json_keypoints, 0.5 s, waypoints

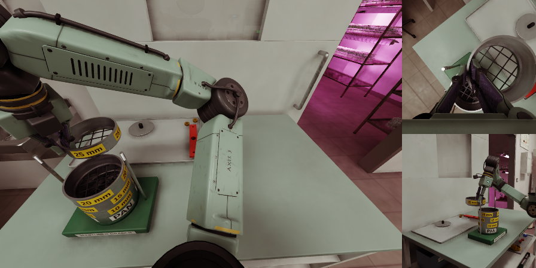R 499 312 248, 22 28 -93, 80 -60 0, 8. Base. Head -3 40. Camera 241 -4 489, 76 -4 -64, -5 -100 0
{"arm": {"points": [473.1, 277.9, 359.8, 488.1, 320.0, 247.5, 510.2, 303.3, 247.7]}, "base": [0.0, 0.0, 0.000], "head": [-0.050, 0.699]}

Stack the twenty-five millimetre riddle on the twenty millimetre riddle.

{"arm": {"points": [395.2, 254.6, 351.6, 411.8, 294.5, 239.2, 428.2, 283.0, 239.3]}, "head": [-0.052, 0.698]}
